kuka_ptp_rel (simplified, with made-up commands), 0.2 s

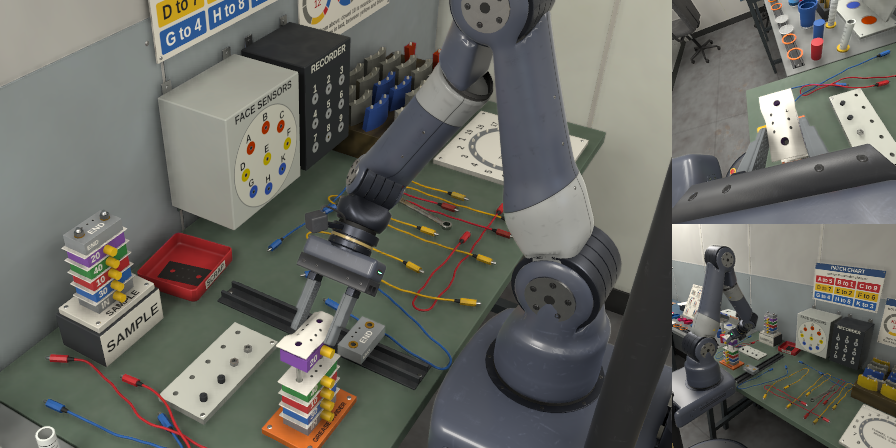R joints 1 26 122 62 53 40, 347 151 169, 1 70 -71, 100 0 1, 44. Torso joints 516. Base. Camera -93 826 943, 42 -69 -59, -85 -52 1

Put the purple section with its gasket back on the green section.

PTP_REL {A1 -0.11, A2 2.54, A3 0.19, A4 1.93, A5 -1.30, A6 -3.02}
GRIP(34.8)
